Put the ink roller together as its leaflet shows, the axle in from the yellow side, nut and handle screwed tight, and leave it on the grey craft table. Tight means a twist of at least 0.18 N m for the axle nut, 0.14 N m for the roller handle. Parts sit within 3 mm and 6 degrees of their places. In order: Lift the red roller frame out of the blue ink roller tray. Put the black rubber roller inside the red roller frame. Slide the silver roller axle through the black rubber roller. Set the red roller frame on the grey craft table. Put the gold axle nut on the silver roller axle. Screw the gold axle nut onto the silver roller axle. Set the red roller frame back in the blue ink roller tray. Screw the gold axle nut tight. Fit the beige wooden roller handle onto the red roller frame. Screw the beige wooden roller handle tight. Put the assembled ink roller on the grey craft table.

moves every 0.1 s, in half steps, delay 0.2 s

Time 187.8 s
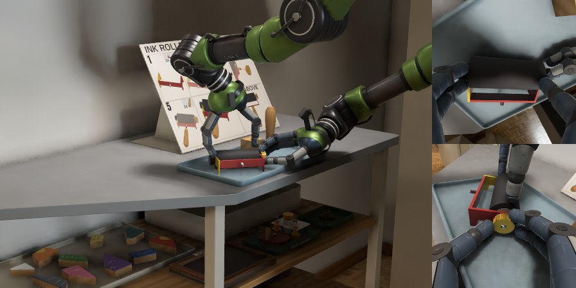C514 R531617658406529482474477594021t500479644i512514646m488521645e636543650 L511610654513599503596487524086t500552645i512450647m488448646e546531592

R501496496500502498500t500504499i500483493 Li500498500
R501496496498502498500i500483493
Rt500506498i500483492
R500502498 Lm500496502
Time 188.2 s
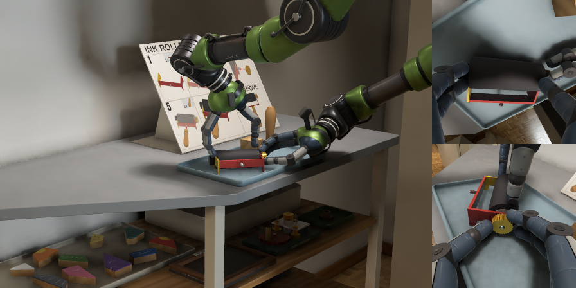C514 R531617657406530482475478594020t500478644i512509645m488521645e638544649 L511610654513599503596487524086t500552645i512450647m488448646e546531592

R500506498498500498500t500506498
R500510498496500499500t500506498 Lm500497502
R500514500
Rt500507498 Li500497500
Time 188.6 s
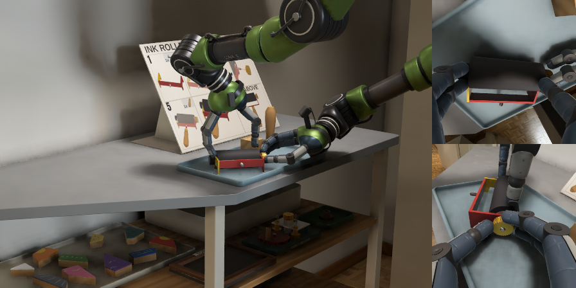C514 R531616657406529482475479595017t500479644i512506643m488521645e637543650 L511610654513599503596487524086t500552645i512450647m488448647e546531592

Ri500489495
Ri500490495
Lm500498501
Rt500508498
Rt500506498i500494496m500501500
R501508496499502496500t500499500i500508500m500507501 Lm500499501
R503502493500504498500t500496501i500512501m500508501
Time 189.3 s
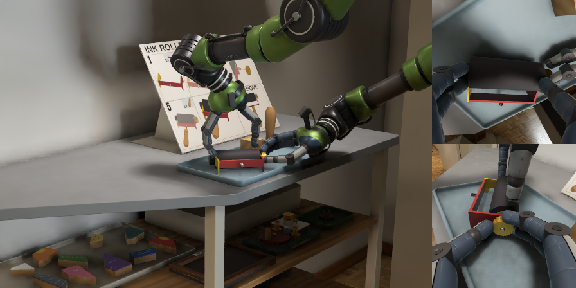C514 R531616657406529482475480595017t500479644i512507643m488521645e636543650 L511610654513599503596487524086t500552645i512449647m488448646e546531592

R503496495500504498500t500494501i500517502 Lm500499502
R502490498t500493501i500518502
R500488500t500494501i500515502
R500490500i500507502m500501500 Lm500499502
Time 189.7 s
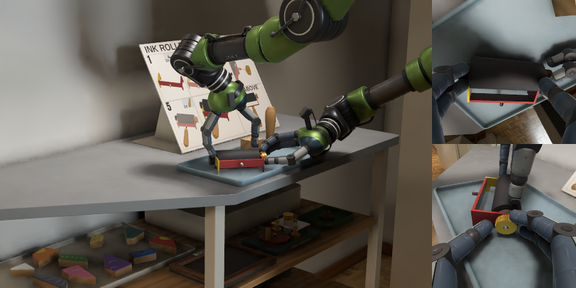C514 R531616656406530483477480595032t500475644i512520644m488528646e639544648 L511610654513599503596487524086t500552645i512450646m488448646e546531592

R500494500 Li500496501
Ri500499501 Lm500500502
hold
Rt500499500
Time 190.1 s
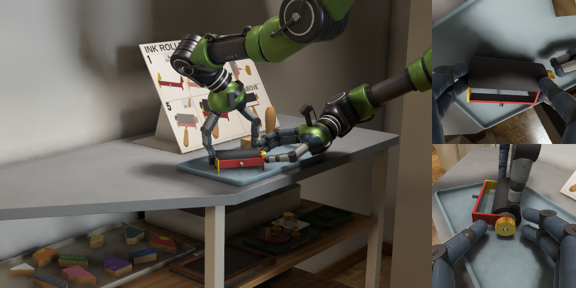C514 R531615656406530483477480595042t500471645i512530646m488529646e640544648 L511610654513599503596487524086t500552645i512449647m488448647e546531592

Li500496500
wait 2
R498504500502500502500t500504500i500495500m500495500 Lm500501502
R496508501506500501500 Lm500501501
R496514501509500503500t500504500i500495500
R496514499511500502500i500498500m500499500 Li500496499m500502501
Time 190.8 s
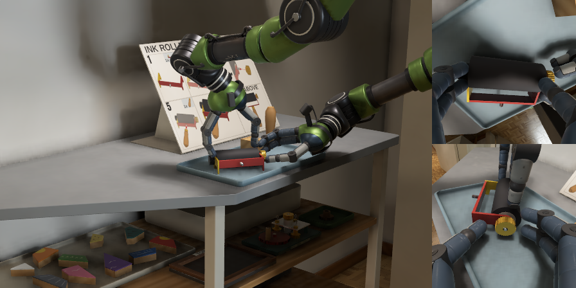C514 R531615656406529484477479595036t500472645i512526647m488526646e640544648 L511610654513599503596487524086t500552645i512449647m488448647e546531592

R498512498t500509498i500493499m500494499
Rt500502500i500498500m500498500
Rt500509497i500492498m500493498 Li500495500
Rt500498501i500502500m500501500
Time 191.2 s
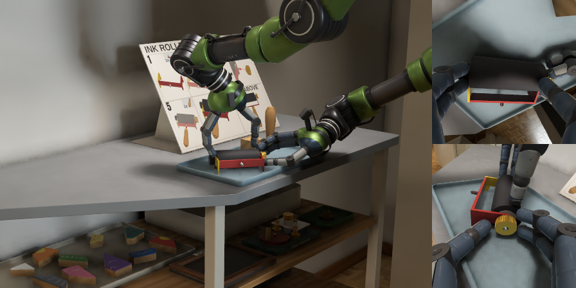C514 R531617656405529485477474594026t500478644i512521646m488521646e639544648 L511610654513599503596487524085t500552645i512450646m488449646e546531592

Rm500502501 Li500494500
Ri500504501
hold
Lm500502502
hold
Rt500504500i500496500m500496500 Li500493500
R500502502498500498500i500495500m500495500
R500502502494500499500t500504500m500495500
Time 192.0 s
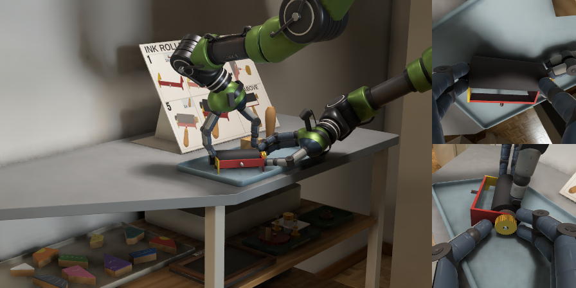C514 R531617656406529485477474594026t500478645i512522647m488521647e639544648 L511610654513599503596487524086t500552645i512450646m488449646e546531592

Rt500504500i500495500m500495500 Lm500502503
Rt500502500i500495500m500495500
Rt500499500i500495500m500497500
Rt500508497i500494498m500494498 Li500493500
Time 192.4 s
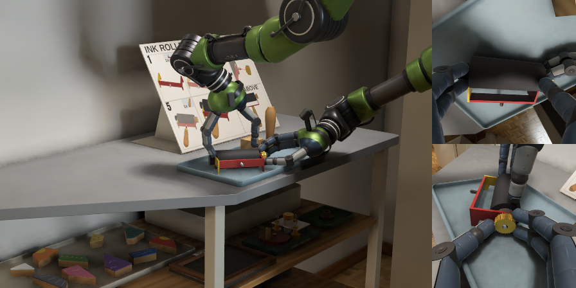C514 R531617657406529484477477595019t500481646i512517647m488517647e638544649 L511610654513599503596487524086t500552645i512449646m488449647e546531592

Rt500517493i500489495m500488495 Lm500502502
Rt500524489i500484493m500483492
Li500495501
Ri500483493m500482492
Lm500502501
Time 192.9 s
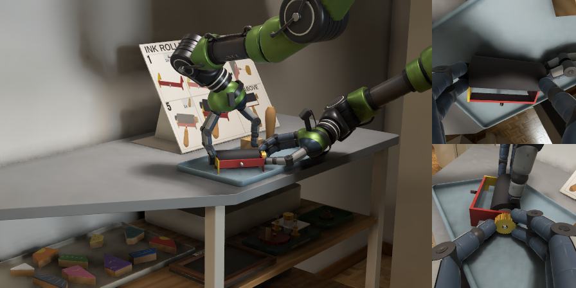C514 R531617656406529484477477595016t500483644i512516646m488516646e638544649 L511610654513599503596487524087t500552645i512448646m488449647e546531592

hold
R500502500493500497500 Li500496500
R500504500485500497500
R500504500477500494500 Lm500502501
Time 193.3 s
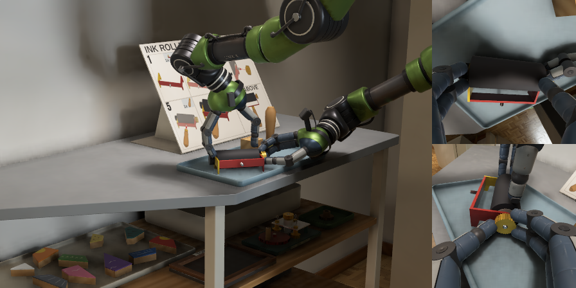C514 R531617656406529484477477595016t500483644i512516646m488515646e638544649 L511610654513599503596487524086t500552645i512448647m488449647e546531592

R500504502473500495500
R500504502471500495500 Li500496500m500502501
R500504502473500495500
R500504500477500494500
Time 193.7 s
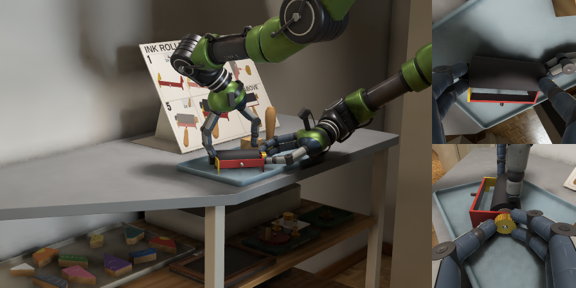C514 R531618657406529480477493597016t500483644i512516646m488515646e633542652 L511610654513599503596487524086t500552645i512448647m488449647e546531592

R500506500481500495500 Lm500502501
hold
Li500497500
R500504500
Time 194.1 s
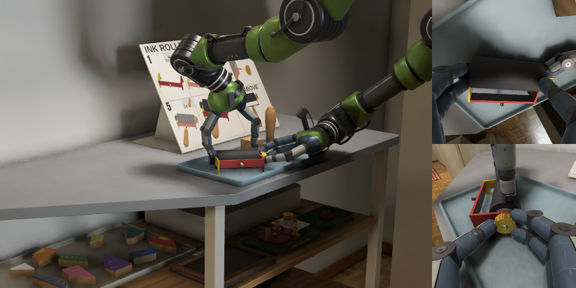C514 R531618657407528477477505597015t500483644i512516646m488515646e628540656 L511610654513599503596487524086t500552645i512448646m488449646e546531592

hold
hold
R500502500493498497500
R500500500489498496500
R500500500485498495500 Li500498501
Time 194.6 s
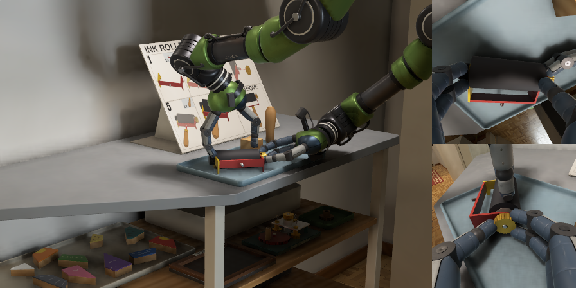C514 R531618657407528476477506597015t500483644i512516646m488515646e628540657 L511610654513599504596487524086t500552645i512448646m488449646e546531592

R500498500485500495500
R500498500489500496500
hold
hold
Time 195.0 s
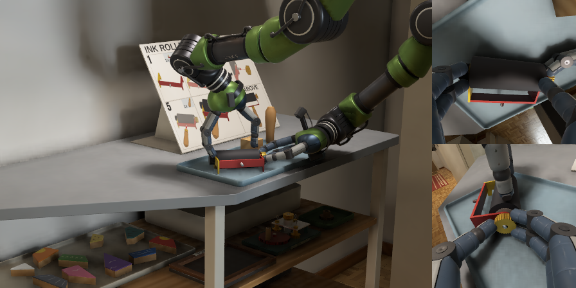C514 R531618657408528474477514596015t500483644i512516646m488515646e624538659 L510610654513599503596487524086t500552645i512449646m488450646e546531592

hold
R500498502491498497500 Lm500501502
R500496502485498495500
R498494502480498491500e442462541
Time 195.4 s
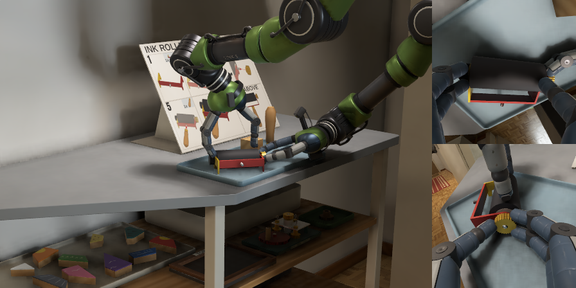C514 R531617657408528473477516596015t500483644i512516646m488515646e623537660 L510610654513599504596487524086t500552645i512449646m488449646e546531592

R502492500482498491500e432452549
Re442456541
R502494500493498497500 Lt500500501i500499501
R502496500498498498500e491494508
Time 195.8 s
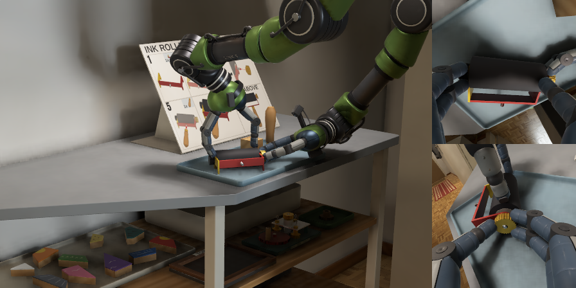C514 R530616657409529470477527594016t500483644i512516646m488515646e613530667 L510610654513599503596486524086t500552645i512448647m488449647e546531592

hold
hold
R502498500 L509520496m500501501
R500500500500500500500
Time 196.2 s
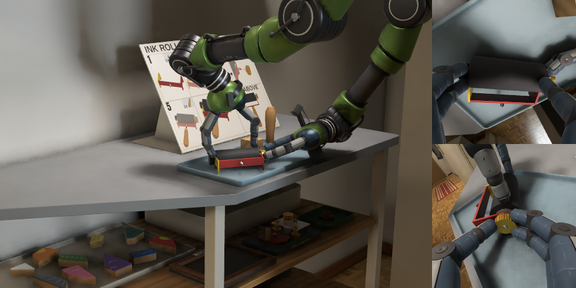C514 R530616657410530469477528593016t500483644i512516646m488516646e612529668 L510610654514599504596486524086t500552646i512448647m488449647e545531592

hold
R502498500 Lt500499500
hold
R500500500500500500500 Lm500501501
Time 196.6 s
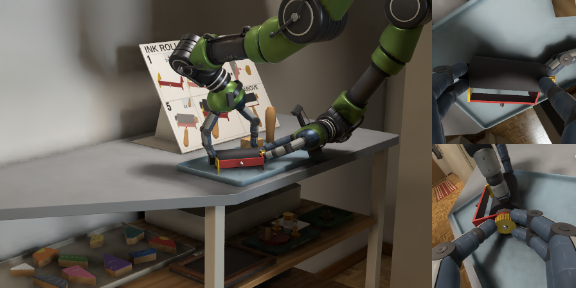C514 R530616657409530469477527593016t500483644i512516646m488516646e612530667 L510610654513599504596486524086t500552646i512448647m488449647e546531592

Li500501500
hold
hold
hold
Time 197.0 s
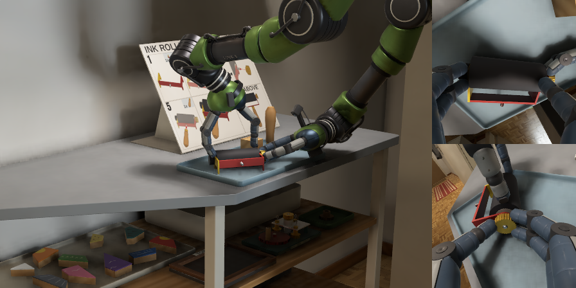C514 R530617657409530470477527594016t500483644i512516646m488516646e613530667 L510610654513599504596486524086t500552646i512448646m488449647e546531592

R500500500500500500500
hold
hold
Li500501501
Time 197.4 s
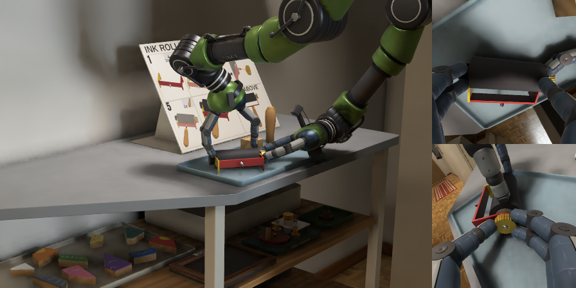C514 R530617657409529470478527594016t500483644i512516646m488516646e613531667 L510610654513599503596486524086t500552646i512448646m488449646e546531592

Rt500518493i500486495m500484494 Li500502501
Rt500508497i500494498m500493498
Rt500499500i500501500m500501500
Rt500498500i500502500m500502500
Rt500497500i500503500m500503500
Rt500497500i500504500m500503500
